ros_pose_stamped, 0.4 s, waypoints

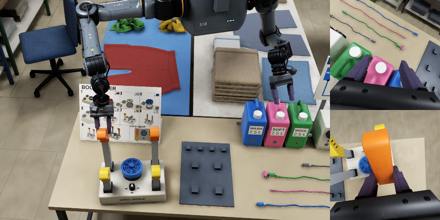R 404 -600 1177, 36 -7 -93, -19 -98 0, 37. L 391 251 1156, 62 6 -79, 8 -100 0, 70. Base. Camera 1558 -623 2383, -70 18 -69, 24 97 0
right_pose: {position: {x: 0.4036, y: -0.6005, z: 1.1772}, orientation: {x: 0.978, y: -0.094, z: 0.187, w: 0.020}}
right_gripper: {position: 0.0369}
left_pose: {position: {x: 0.3910, y: 0.2509, z: 1.1561}, orientation: {x: -0.944, y: -0.039, z: -0.327, w: 0.016}}
left_gripper: {position: 0.0703}
base: {forward: 0.0000, left: 0.0000, turn_left: 0.000}

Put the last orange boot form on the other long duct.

right_pose: {position: {x: 0.4033, y: -0.6005, z: 1.1726}, orientation: {x: 0.978, y: -0.093, z: 0.187, w: 0.020}}
right_gripper: {position: 0.0271}
left_pose: {position: {x: 0.3912, y: 0.2508, z: 1.1561}, orientation: {x: -0.944, y: -0.039, z: -0.327, w: 0.016}}
base: {forward: 0.0001, left: -0.0003, turn_left: 0.000}
